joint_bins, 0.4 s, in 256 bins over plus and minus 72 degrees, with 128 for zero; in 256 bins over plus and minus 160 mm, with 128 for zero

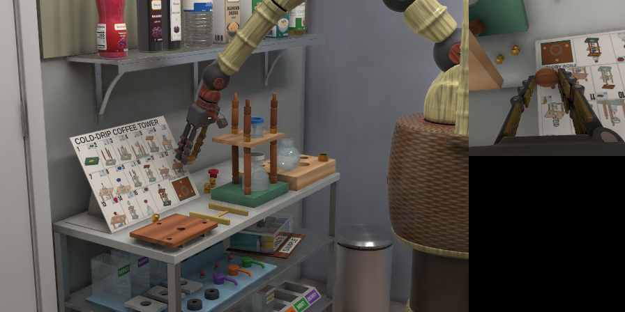R joints -14 43 25 71 -33 21 55, 806 146 147, 41 -9 -91, 20 98 -1, 46. Torso joints 277. Base. Camera -282 1963 657, 44 -87 -24, -89 -45 0

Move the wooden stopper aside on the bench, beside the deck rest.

120 125 157 111 88 133 192 71 128 128 128 128
